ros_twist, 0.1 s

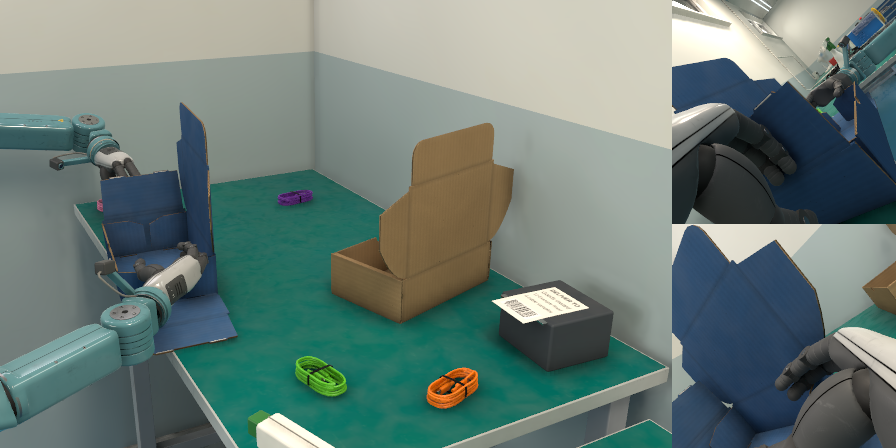R 546 152 884, -23 97 -5, 96 23 14, 56, tips 14 11 125, 21 82 126, 4 83 126. L 492 417 885, 26 -49 -83, -39 73 -56, 36, tips 16 -21 124, 21 -72 125, 4 -72 126. Base. Camera 551 -1036 1374, 22 91 -35, 97 -23 0

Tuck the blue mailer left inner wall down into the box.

right_twist: {linear: {x: 0.000, y: 0.000, z: 0.000}, angular: {x: 0.00, y: 0.00, z: 0.00}}
right_gripper: {position: 0.061}
right_thumb: {thumb_x: 0.000, thumb_y: 0.000, thumb_z: 0.000}
right_index: {index_x: 0.000, index_y: 0.000, index_z: 0.000}
right_middle: {middle_x: 0.000, middle_y: 0.000, middle_z: 0.000}
left_twist: {linear: {x: 0.052, y: -0.113, z: 0.015}, angular: {x: 0.05, y: 0.03, z: -0.52}}
left_gripper: {position: 0.036}
left_thumb: {thumb_x: 0.000, thumb_y: 0.000, thumb_z: 0.000}
left_index: {index_x: 0.000, index_y: 0.000, index_z: 0.000}
left_middle: {middle_x: 0.000, middle_y: 0.000, middle_z: 0.000}
cmd_vel: {linear: {x: 0.000, y: 0.000}, angular: {z: 0.00}}
